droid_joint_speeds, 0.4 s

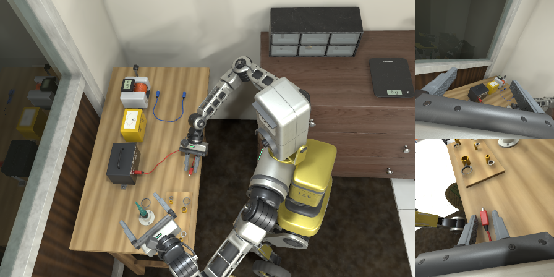R joints 78 32 -102 98 -69 35 -48, 404 38 17, -8 72 -69, 99 11 0, 30. L joints 33 56 46 120 -85 88 6, 359 377 453, 88 -48 -7, -47 -88 10, 110. Torso joints 352. Base. Camera -36 609 1503, 25 -43 -87, -92 -37 -8

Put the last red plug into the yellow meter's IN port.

[0.01, 0.00, -0.01, 0.01, -0.01, 0.00, 0.02, 1.00, 0.00, 0.00, 0.00, 0.00, 0.00, 0.00, 0.00, 0.00, 0.000, 0.000, 0.000, 0.000]
